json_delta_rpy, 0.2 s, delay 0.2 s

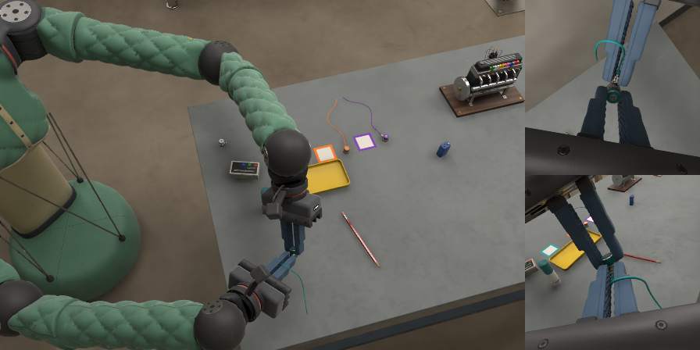R 1035 139 231, 3 92 -39, 99 2 12, 6. L 1029 172 234, 36 -37 -85, -93 -12 -34, 14. Camera 1230 -155 1108, -34 41 -84, 80 60 -3

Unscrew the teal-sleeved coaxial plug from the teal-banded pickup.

{"right": {"position": {"x": 0.1, "y": 0.2, "z": -0.1}, "rotation": {"roll": -0.1, "pitch": 0.0, "yaw": -0.4}, "grip": 0.14}, "left": {"position": {"x": 0.0, "y": -0.1, "z": 0.0}, "grip": 0.00}}
